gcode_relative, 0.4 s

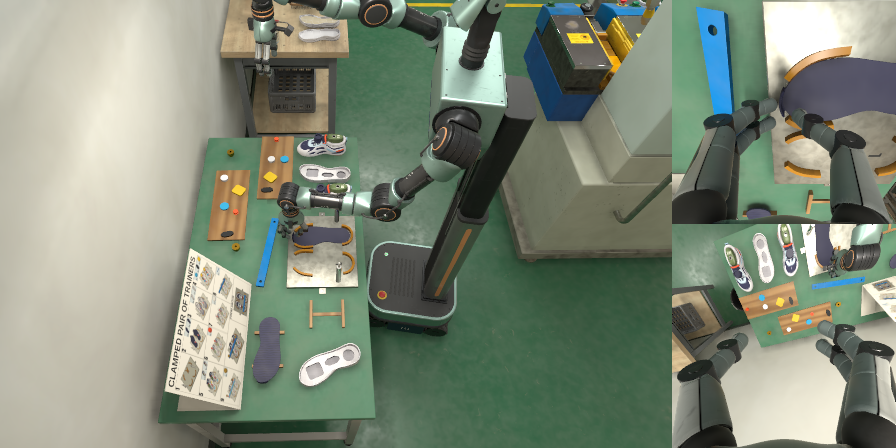R 626 -16 1469, 0 0 -100, 5 100 0, 77, tips 0 -50 147, 12 44 147, -12 44 147. L 537 232 917, 0 0 -100, -99 -12 0, 16, tips 0 17 145, 12 -15 146, -12 -16 146. Base. Camera 278 1067 2323, 7 -54 -84, -99 -15 2

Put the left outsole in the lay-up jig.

T1 G91 G1 X0.0 Y-0.4 Z0.0 A0.0 B0.0 C0.0 S83.5
T1 M100 (thumb) 0.0 -4.3 -0.8
T1 M100 (index) 0.0 6.8 0.1
T1 M100 (middle) 0.0 6.8 0.1
T2 G91 G1 X-24.6 Y66.3 Z21.3 A0.1 B0.0 C17.0 S18.5
T2 M100 (thumb) 0.0 1.0 -0.1
T2 M100 (index) 0.0 -0.9 0.0
